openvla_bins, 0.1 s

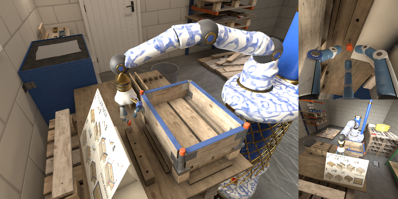R -92 73 768, 5 80 60, -97 17 -14, 36, tips 0 -26 147, 22 13 147, -23 13 147. Base. Camera 823, -4 -80 -60

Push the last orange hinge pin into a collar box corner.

128 129 129 128 128 128 64 128 128 128 128 128 128 128 128 128 128 128 128
